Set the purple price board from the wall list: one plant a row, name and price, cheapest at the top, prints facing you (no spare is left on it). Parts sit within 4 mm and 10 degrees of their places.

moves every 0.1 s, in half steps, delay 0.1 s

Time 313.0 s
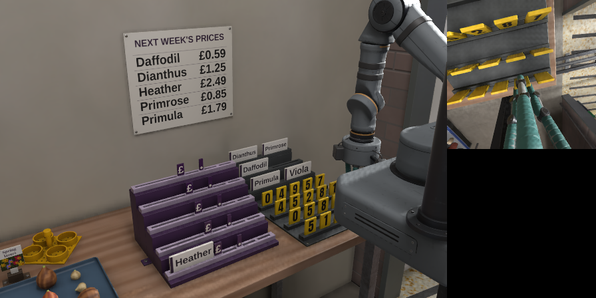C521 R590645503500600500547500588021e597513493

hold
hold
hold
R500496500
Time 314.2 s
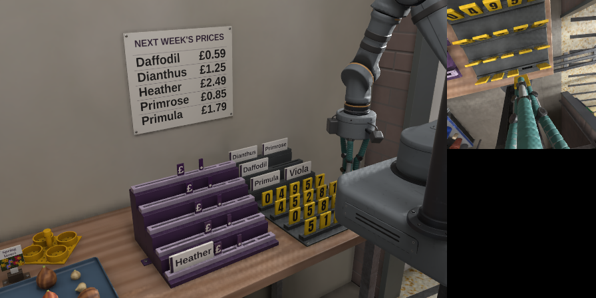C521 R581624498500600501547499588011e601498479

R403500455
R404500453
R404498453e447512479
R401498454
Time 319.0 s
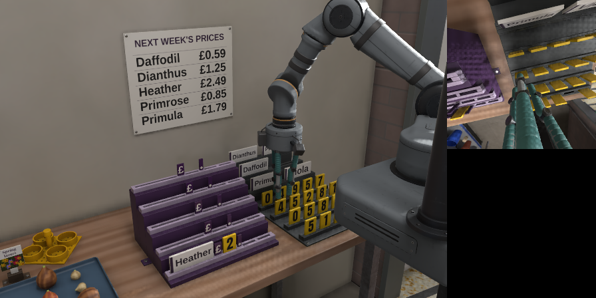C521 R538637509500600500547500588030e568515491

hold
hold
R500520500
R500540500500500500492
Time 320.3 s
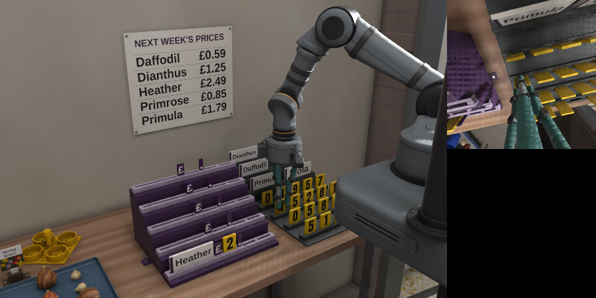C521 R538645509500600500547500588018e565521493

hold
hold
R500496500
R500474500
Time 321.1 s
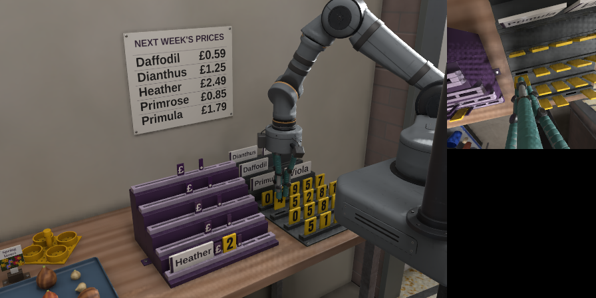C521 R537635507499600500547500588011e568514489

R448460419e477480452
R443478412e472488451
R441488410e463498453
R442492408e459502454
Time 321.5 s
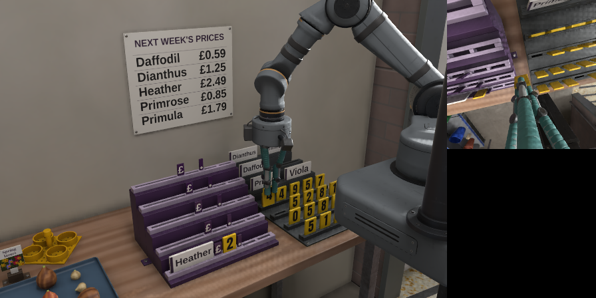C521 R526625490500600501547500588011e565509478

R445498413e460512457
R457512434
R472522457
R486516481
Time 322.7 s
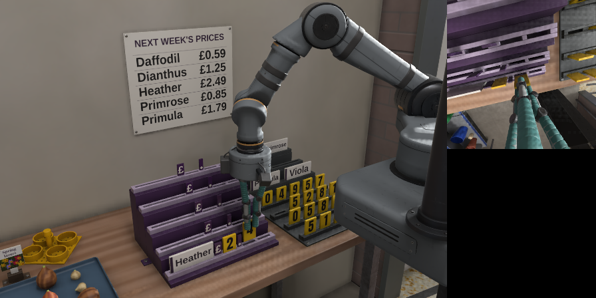C521 R512640469500600500547500588011e548520467

R500518498500500500510
R500510500
hold
hold
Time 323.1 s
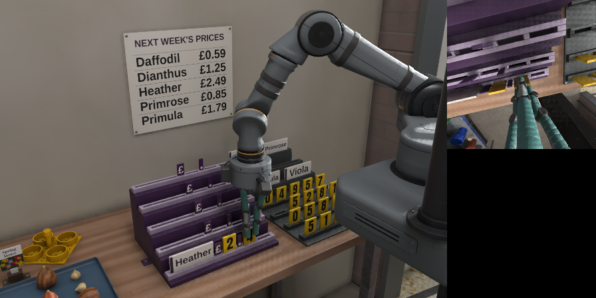C521 R513643469500600500547500588016e547522467

R500496500500500500508
R500474500
R504448501
R521434507
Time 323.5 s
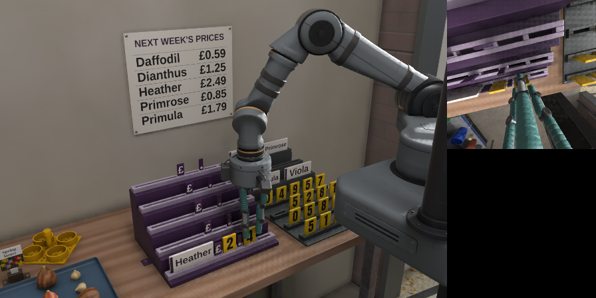C521 R513639469500600500547500588029e550518467

R543436517
R571464529
R592494538
R600508540
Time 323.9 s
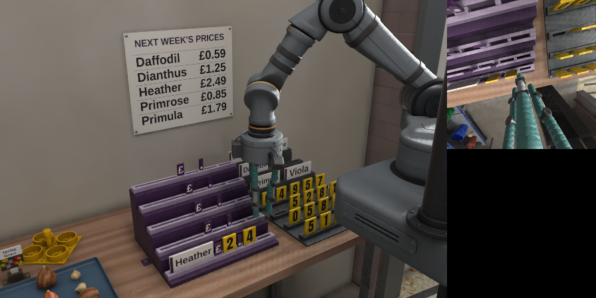C521 R522629473500600500547500588029e560510469

R600510540e559488519
R600510542e561492519
R601510542
R600508542
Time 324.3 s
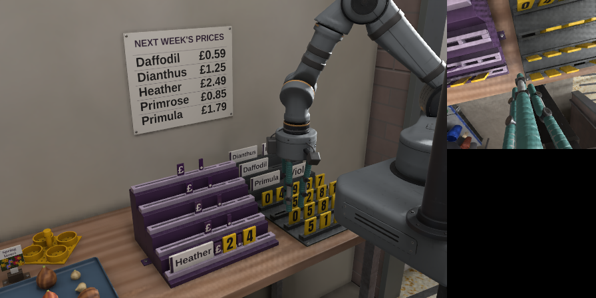C521 R547631483499600500547500588030e577506474

R600508542
R600510540
R596512539
R575518530
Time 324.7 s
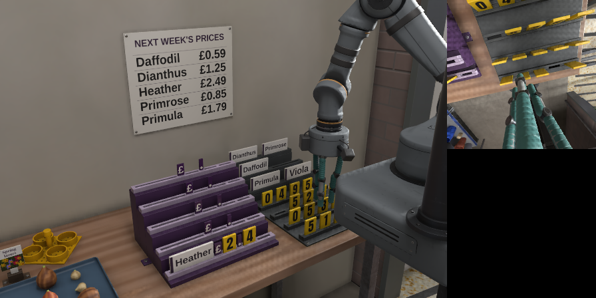C521 R566633491499600500547501588030e586504479

R549524521
R522518511
R505506503
hold
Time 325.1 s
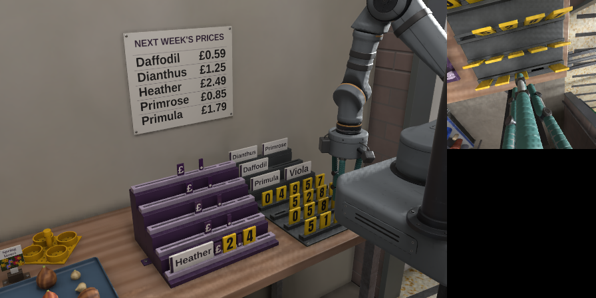C521 R578637496500600499547501588030e592507484

hold
R500520500
R502540500500500500492
R500538502
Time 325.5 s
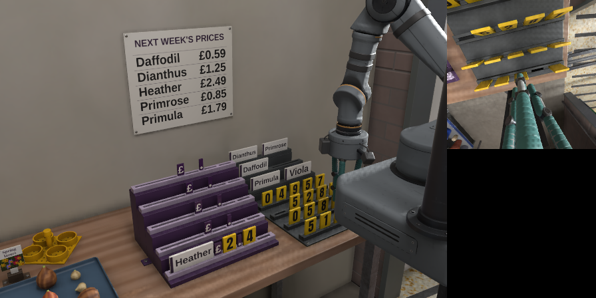C521 R578640496500600500547500588029e589510486

R500526502
R500512500e497512497
hold
hold
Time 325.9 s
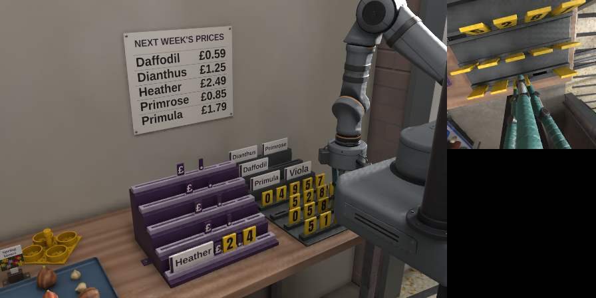C521 R578645496500600500547500588022e588513487

R500500500500500500478
hold
hold
hold
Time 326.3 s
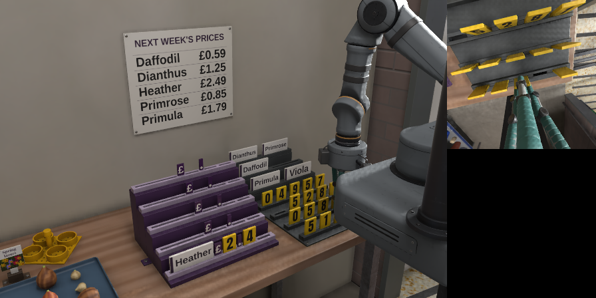C521 R578645496500600500547500588013e588513487

hold
hold
R500496500
R500476500
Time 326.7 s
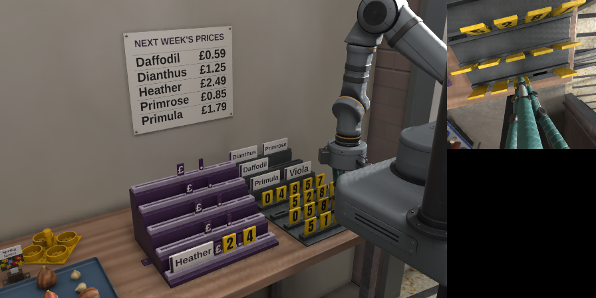C521 R578645496500600500547500588011e588513487

R500450500
R498424498
R489412494
R458432485
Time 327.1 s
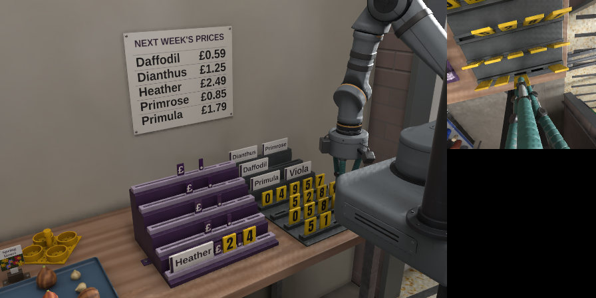C521 R578634496500600500547500588011e593505482

R428458474
R409480468
R405494466
R406500464
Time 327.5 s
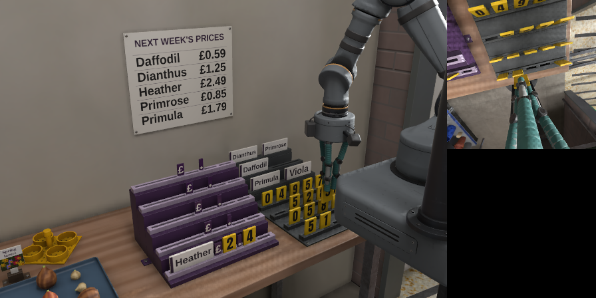C521 R565623491501600500547499588011e590499476

R406500464
R407498464e444518486
R405498466e448518485
R405500466e444524486
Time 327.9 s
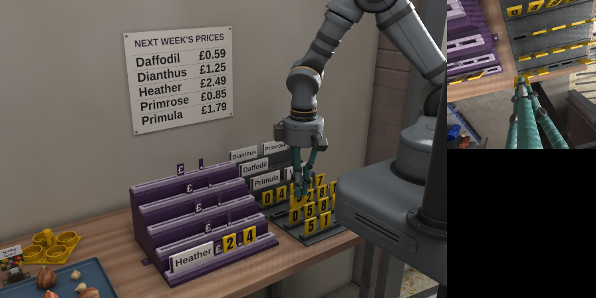C521 R544623483501600500547499588011e577502473

R411504467e443520488
R434518476e446526493
R460528485
R483520494
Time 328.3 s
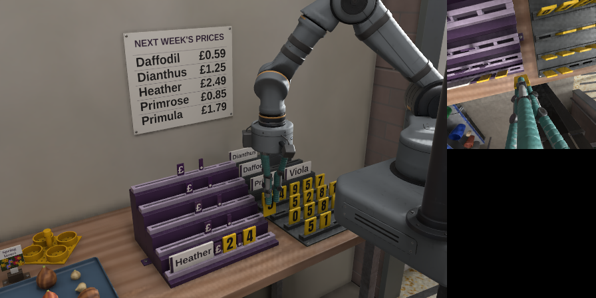C521 R524626476501600500547499588011e562509470

hold
hold
hold
R502538500
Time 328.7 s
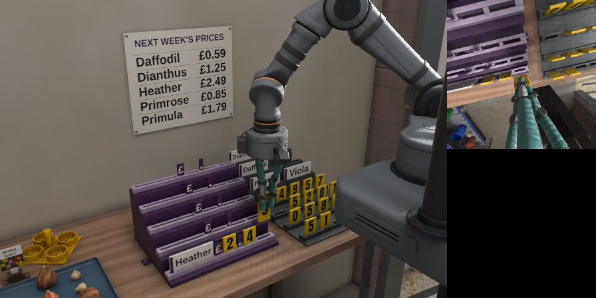C521 R523627475500600500547500588011e561509470

R502574500
R500570500
R500544500
R502526500
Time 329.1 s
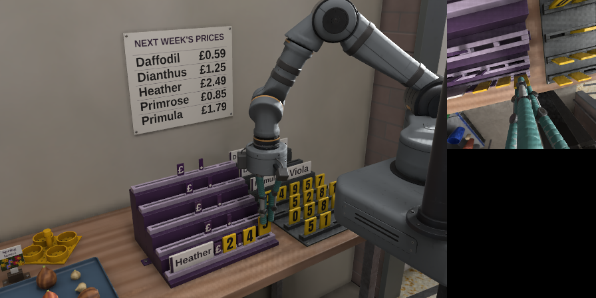C521 R523640475501600500547500588011e555518471

R500518500500502500510
R500510500
R500504500500500500500
hold
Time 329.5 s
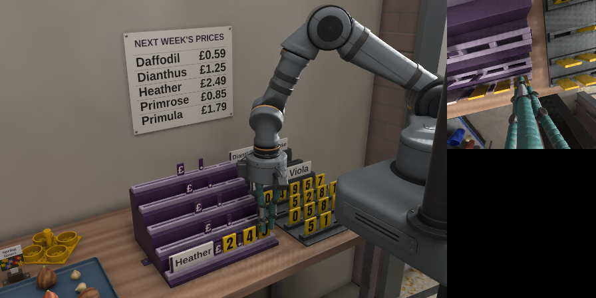C521 R523643475500600500548500588021e554519471

R502494500500500500508
R500474500
R500448502
R502424511
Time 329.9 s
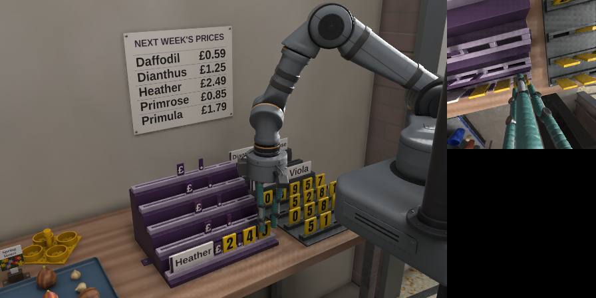C521 R523639475500600500548500588030e556515471

R504414528
R508434561
R510462590
R510476606
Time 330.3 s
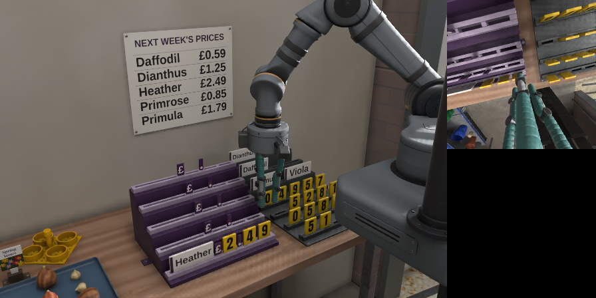C521 R524624485500600500548500588030e564507477

R512482609
R512496605
R511510604e505526554
R510518606e504536556
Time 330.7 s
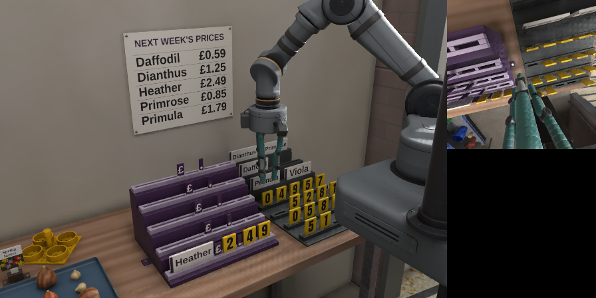C521 R527621508500600499548501588030e566510490

R512520607502500500500e500534559
R512522607e497532561
R511524601e498542559
R508528579e499536545
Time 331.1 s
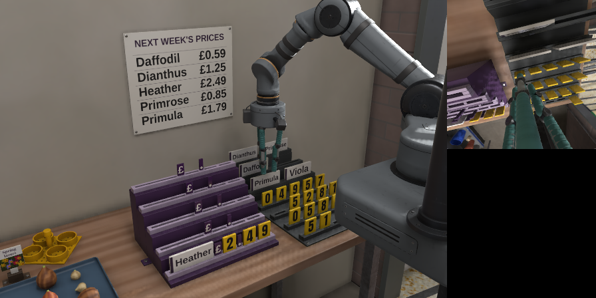C521 R529625529500600499548501588030e566516500

R506530550
R501518523
hold
hold
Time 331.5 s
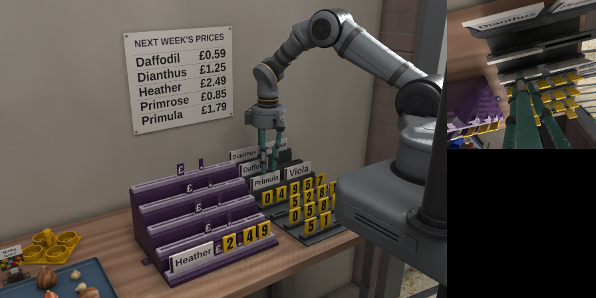C521 R530631541500600499548500588030e565523508

R500500500
hold
hold
R500516500
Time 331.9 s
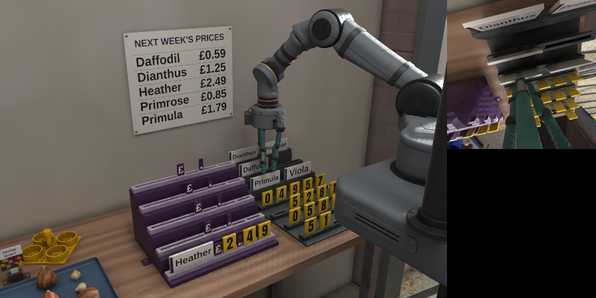C521 R530631541500600500548500588030e565523508

R500536500500500500492
R500540502
R500530502
R500516500
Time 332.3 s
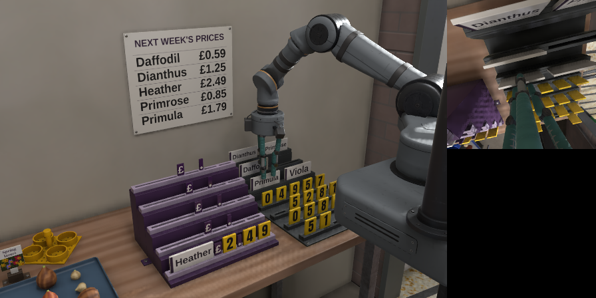C521 R530637542500600500548500588026e563527509

hold
hold
R500500500500500500478
hold
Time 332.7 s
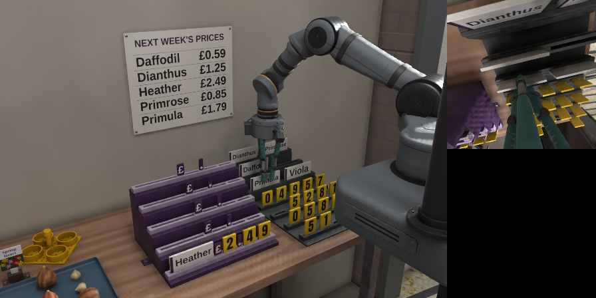C521 R530639542500600500548500588021e563528510

hold
hold
hold
hold
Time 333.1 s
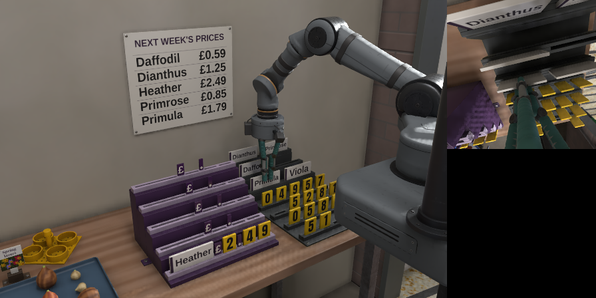C521 R530639541500600500548500588012e563528510

R500498500
R500480500
R500456500
R500430498
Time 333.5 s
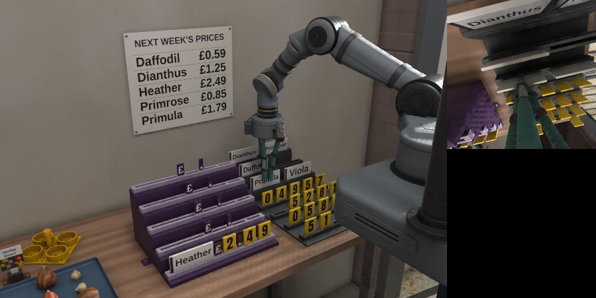C521 R530637542500600500548500588011e563527509

R498410498
R491404486
R478408471
R468416456
